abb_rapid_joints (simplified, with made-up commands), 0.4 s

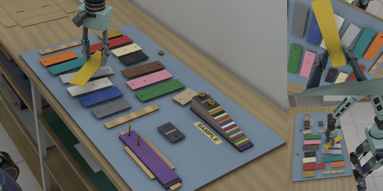R joints -4 27 -5 118 4 35 -41, 452 -2 108, 0 0 -100, -60 80 0, 49. Torso joints 397. Base. Camera -142 -1113 894, 47 65 -60, 83 -55 5
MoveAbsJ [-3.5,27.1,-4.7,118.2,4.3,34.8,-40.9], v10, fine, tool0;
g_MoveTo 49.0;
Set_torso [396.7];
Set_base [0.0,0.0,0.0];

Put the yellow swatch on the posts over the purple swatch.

MoveAbsJ [15.5,27.1,-0.8,118.2,0.8,34.9,-71.0], v300, fine, tool0;
g_MoveTo 45.4;
Set_base [-0.1,-0.1,0.0];
